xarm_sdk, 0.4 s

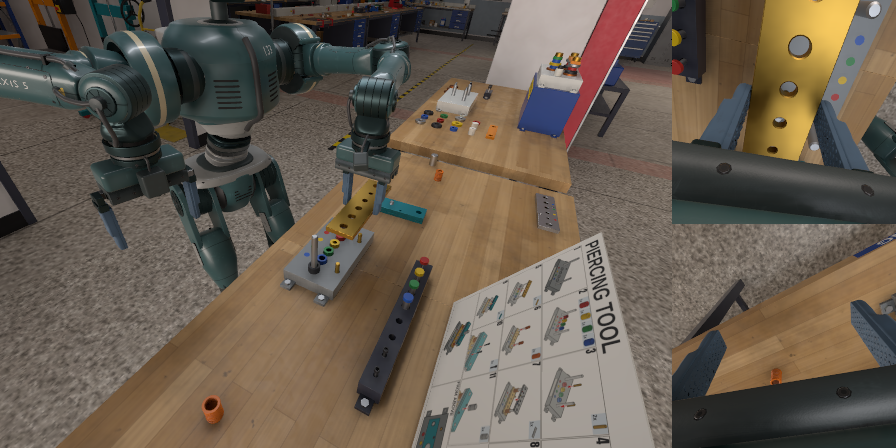R 341 -344 206, -1 -1 -100, -1 100 -1, 110. L 509 -16 186, 0 1 -100, -97 -26 0, 56. Base. Camera 829 -471 549, -51 61 -61, 73 68 6
right.set_servo_cartesian([340.8, -344.1, 205.6, -179.6, -0.4, -179.6])
right.set_gripper_position(850)
left.set_servo_cartesian([509.4, -16.2, 185.7, -179.8, 0.4, -74.9])
left.set_gripper_position(432)
base.move(0.0, 0.0, 0.0)

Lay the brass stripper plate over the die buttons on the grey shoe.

right.set_servo_cartesian([340.3, -344.5, 206.1, -179.6, -0.4, -179.6])
left.set_servo_cartesian([509.3, -14.6, 165.0, -179.7, 0.4, -74.7])
left.set_gripper_position(345)
